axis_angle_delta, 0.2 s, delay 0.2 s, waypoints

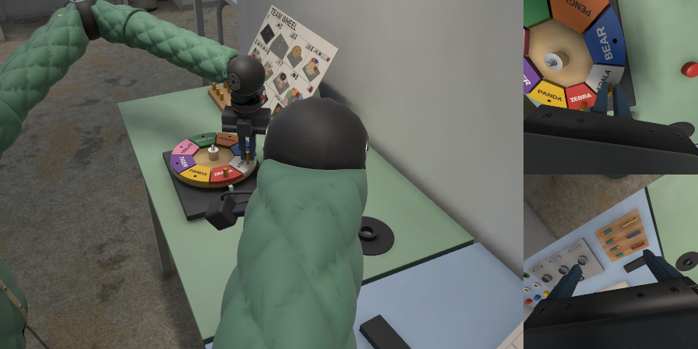R 598 -266 287, 0 0 -100, 11 99 0, 110. L 676 335 80, 0 0 -100, 92 -38 0, 11. Base. Camera 474 -559 706, 21 77 -60, 97 -26 -1

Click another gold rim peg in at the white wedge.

right position: 0.1 0.0 0.0; rotation: -0.23 0.15 0.96 0.6
left position: 0.0 0.0 -0.9; rotation: 0.01 0.21 0.98 0.2; gripper: 0.0
base: 0.0 0.0 0.0
